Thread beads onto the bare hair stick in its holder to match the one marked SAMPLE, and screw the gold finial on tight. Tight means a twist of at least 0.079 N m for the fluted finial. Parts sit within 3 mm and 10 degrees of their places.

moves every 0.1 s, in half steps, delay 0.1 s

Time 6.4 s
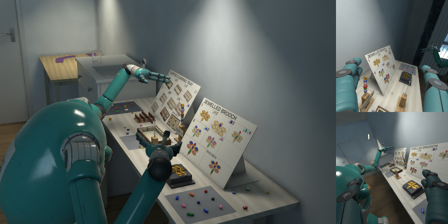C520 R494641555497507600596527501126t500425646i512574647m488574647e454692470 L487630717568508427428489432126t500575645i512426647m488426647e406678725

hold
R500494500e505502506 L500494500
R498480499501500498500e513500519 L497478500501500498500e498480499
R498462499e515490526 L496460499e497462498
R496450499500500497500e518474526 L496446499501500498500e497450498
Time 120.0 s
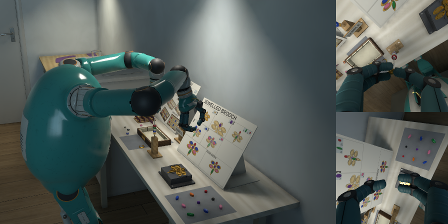C520 R530648604532595506430527434022t500480630i512519631m488519630e484596530 L485660678496599509471508404002t500511629i512494630m488490631e452607738

L504510495512500506500e513478471
L502508499507500502500e507484482
Le502486493
hold
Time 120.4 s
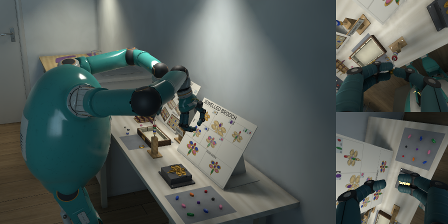C520 R530648604532595506431527434022t500480630i512519631m488519630e484596530 L486662678491598519471516406002t500511629i512494630m488490631e454601732

hold
hold
hold
L500502500
L500506500
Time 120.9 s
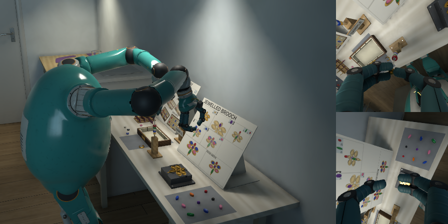C520 R530648604532595506431527434022t500480630i512519631m488519630e484596530 L486662678491598519471515406002t500511629i512494630m488490631e454601732

L500506500
L500506500
L500506500
L500508500
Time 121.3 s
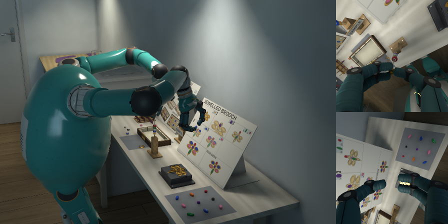C520 R530648604532595506431527434022t500480630i512519631m488519630e484596530 L486663678491598519471515406002t500511629i512494630m488490631e454601732

L500508500
L500506500
hold
hold
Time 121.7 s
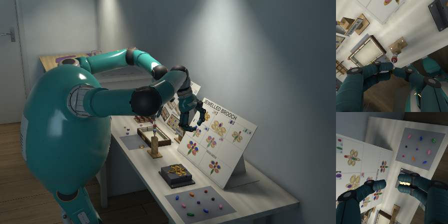C520 R530648604532595506431527434022t500480630i512519631m488519630e484596530 L486664678491598519471515406002t500511629i512494630m488490631e455602732

hold
L500510500
L500522500
L500530500
L500532500
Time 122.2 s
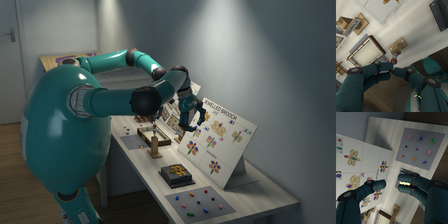C520 R530648604532595506431527434022t500480630i512519631m488519630e484596530 L486668678491598519471515406002t500511629i512494630m488490631e455605732

L500530500
L500524500
L500514500
hold
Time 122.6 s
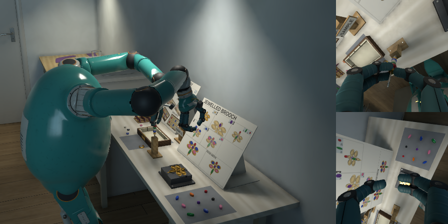C520 R530648604532595506431527434022t500480630i512519631m488519630e484596530 L486674678491598519471515406002t500511629i512494630m488490631e455607732

hold
L500504500
L500506500
hold
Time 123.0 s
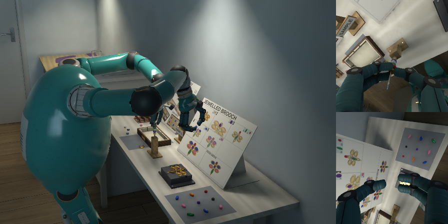C520 R530648604532595506431527434022t500480630i512519631m488519630e484596530 L486674678491598519471515406002t500511629i512494630m488490631e455608732

hold
L500502500m500502499
Lt500500501m500500501
Lt500502500i500498500m500498500
Lt500503500i500497500m500497500
Lt500505500i500495500m500496500
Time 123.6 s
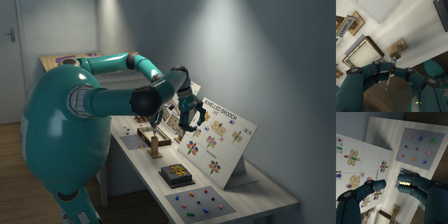C520 R530648604532595506430527434022t500480630i512519631m488519630e484596530 L486674678491598519471515406004t500512629i512493630m488489631e455608732

Lt500509501i500489501m500492500
Lt500506500
Lm500496499
Li500497500m500499500
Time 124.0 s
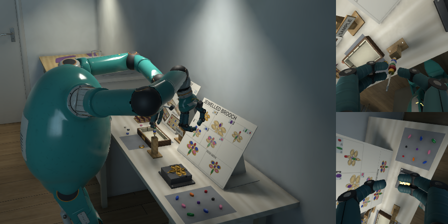C520 R530648604532595506431527434022t500480630i512519631m488519630e484596530 L486674678491598519471515406020t500520629i512483631m488482631e455608732

hold
L500498500
hold
L500488500
L500470500
L500448503
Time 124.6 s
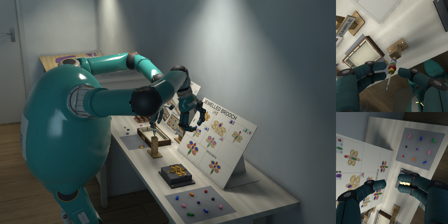C520 R530648604532595506431527434022t500480630i512519631m488519630e484596530 L486673678491598519471515406021t500520629i512482631m488482631e455607732

L498430507500498500500
L491438529500490497500
L483472565500480493500
L478502588496474488500
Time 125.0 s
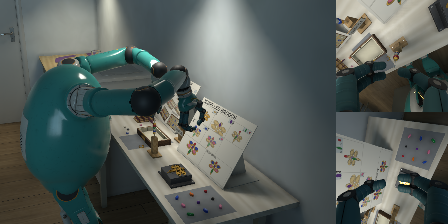C520 R530648603532595506431528434022t500480630i512519631m488519630e484596530 L485660682492598518476516404021t500520629i512482631m488482631e450600739

L476520589495472484500
L476528579496470481500
L479530570496470481500
L480530567496470481500e432506557
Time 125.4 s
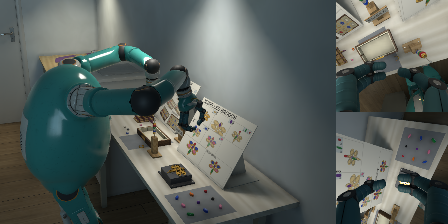C520 R530648604532595506431527434022t500480630i512519631m488519630e484596530 L480664700502599514499514401021t500520629i512482631m488482631e436602756

L481530566497470482500
L483530565497470482500
L482532563497468485500
L482530563495468486500
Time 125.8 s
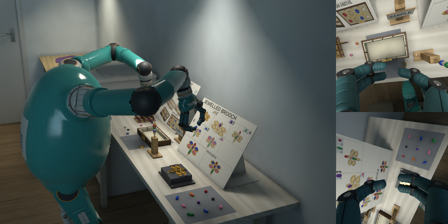C520 R530648604532595506431527434022t500480630i512519631m488519630e484596530 L477670713511599512521510403021t500520629i512482631m488482631e425604764

L482530563494468485500
L483528562497468485500
L483528562497468485500
L482530563497468485500
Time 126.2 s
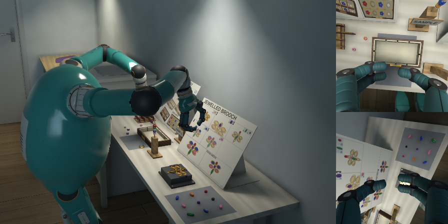C520 R530648604532595506431528434022t500480630i512519631m488519630e484596530 L473677727519597512545503411021t500520629i512482631m488482631e410607772

L480532564496468488500
L481532566496466488500
L481534569495466489500
L482534570493468498500e458498506
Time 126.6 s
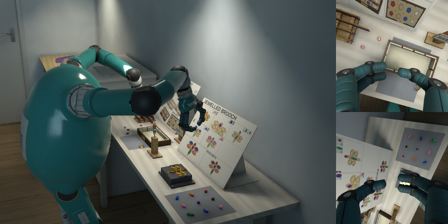C520 R530648604532595506431528434022t500480630i512519631m488519630e484596530 L469684742526595515567493427021t500520629i512482631m488482631e393609776

L484534569490468507500
L486534562488472514500
L486536559484474519500
L488538558483476520500
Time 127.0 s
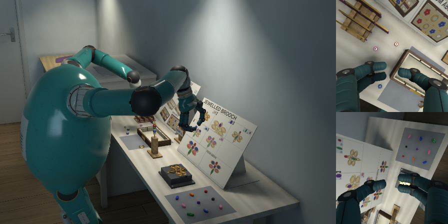C520 R530648604532595506431527434022t500480630i512519631m488519630e484596530 L466691755519597513581492442021t500520629i512482631m488482631e390609776

L487544557483480520500
L489544545486484518500
L492540530491486511500
L496530515495492506500
